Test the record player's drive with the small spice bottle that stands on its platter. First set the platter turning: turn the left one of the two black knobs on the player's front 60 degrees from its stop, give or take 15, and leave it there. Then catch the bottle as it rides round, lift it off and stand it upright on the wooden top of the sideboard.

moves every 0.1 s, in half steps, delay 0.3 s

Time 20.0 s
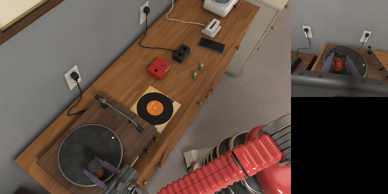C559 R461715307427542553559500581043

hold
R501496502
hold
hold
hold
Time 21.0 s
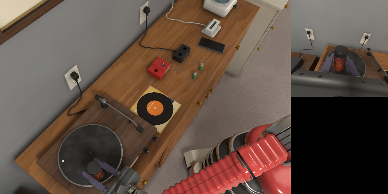C559 R461710305426542553558500581043

R521482581500502500500
R524482594500506500500
R525482599
R526484603500506500500
R527486605502506499500
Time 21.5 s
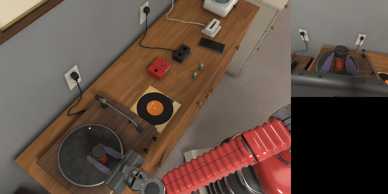C559 R465707320427542554559500581043

R526490603502506499500
R526488603500506500500
R526492603500508500500
R529496603500508500500
R528498602500506500500
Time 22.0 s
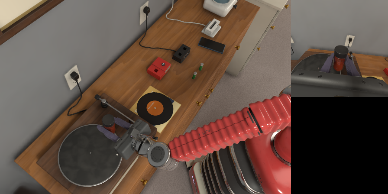C559 R471705347430542557563499578043

R526500603500506500500
R526506603500506500500
R526510603500506500500
R526516600500506500500
R525520599500506500500
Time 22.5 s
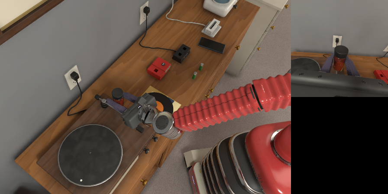C559 R478705375433542561567499574043

R525530599500506500500
R524538594
R523550587
R521558579500502500500
R517572567
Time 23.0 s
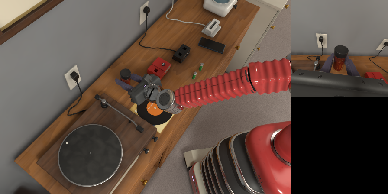C559 R485712404436543564571500571043

R512582552
R510582534
R505574519
R502560506
R501544502
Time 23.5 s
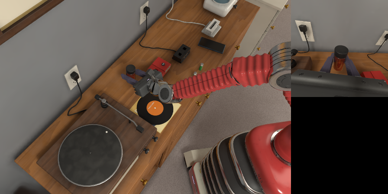C559 R489732420437543565571500570043

R501530502
R500520500
R500510500
hold
hold
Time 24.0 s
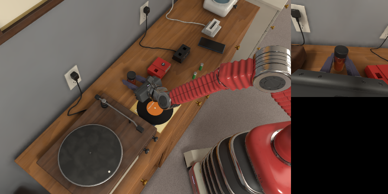C559 R489744421437543565571500570043

hold
R502496499501500502523
hold
hold
hold
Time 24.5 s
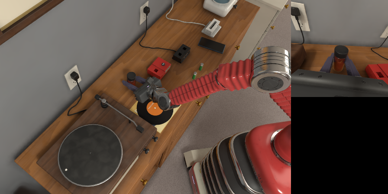C559 R489745421436542565571500570043

R501498502
hold
hold
hold
R502496499500500500540
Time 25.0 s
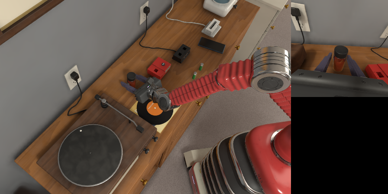C559 R489745421436542565571500570066

R511490488500500500540
R524480475500500500540
R536466462500500500540
R545454454500500500540
R548444452500500500540
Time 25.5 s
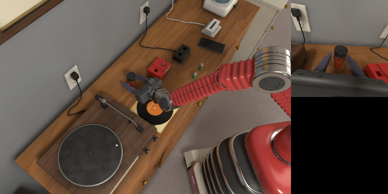C559 R490744419436542565571500570066

R547438453499500498540
R544434456499502498533
R540434461
R530444470
R520456481
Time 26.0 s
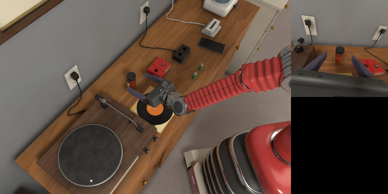C559 R502730407436542565571500570108

R511476488
hold
R500496500
hold
hold
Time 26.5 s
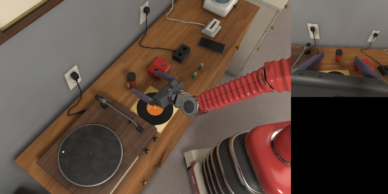C559 R508720401437542565572500570128

hold
hold
hold
hold
hold
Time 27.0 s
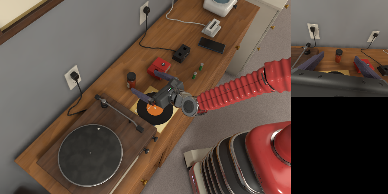C559 R508720401437542565572500570128

hold
hold
hold
hold
hold
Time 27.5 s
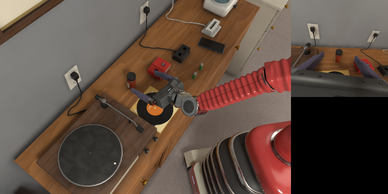C559 R508720401437542565572500570128

hold
hold
hold
hold
